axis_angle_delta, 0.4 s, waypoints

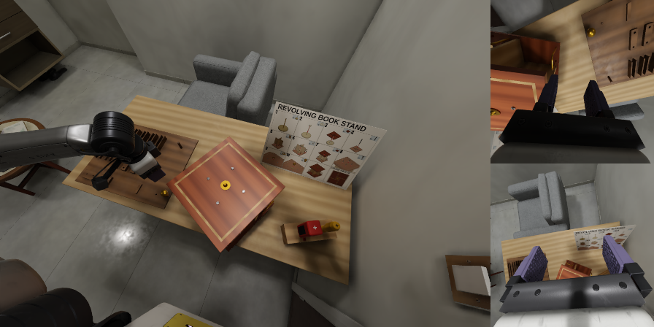R 647 30 727, 64 0 -77, 0 -100 0, 94. L 345 348 298, -1 0 -100, 50 86 0, 46. Base. Head 17 63. Camera 220 19 766, 43 13 -89, 30 -95 0

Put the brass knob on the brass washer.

right position: 0.0 0.0 0.0
left position: -0.5 2.9 -4.5; rotation: 0.01 -0.01 1.00 27.2
